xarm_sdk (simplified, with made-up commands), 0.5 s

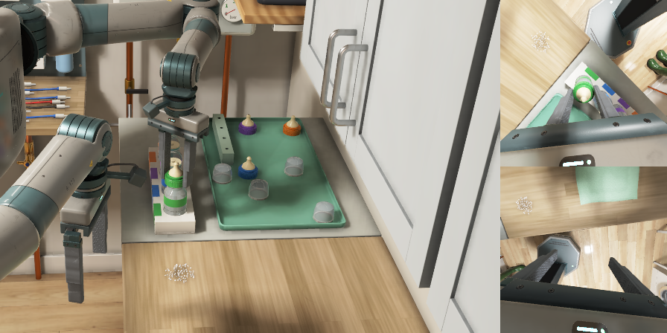R 375 -282 183, 0 0 -100, 0 -100 0, 128. L 443 155 123, 0 0 -100, -92 40 0, 49. Base. Camera 716 -1343 1052, -6 86 -51, 99 12 8
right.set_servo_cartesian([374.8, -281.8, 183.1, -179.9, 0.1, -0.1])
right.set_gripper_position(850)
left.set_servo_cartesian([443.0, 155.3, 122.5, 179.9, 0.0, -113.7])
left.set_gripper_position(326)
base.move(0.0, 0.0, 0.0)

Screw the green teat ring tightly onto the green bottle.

right.set_servo_cartesian([374.7, -281.9, 183.2, -180.0, 0.2, 0.0])
left.set_servo_cartesian([443.2, 155.2, 119.7, 180.0, 0.1, -168.3])
left.set_gripper_position(259)
base.move(-0.1, -0.2, 0.0)
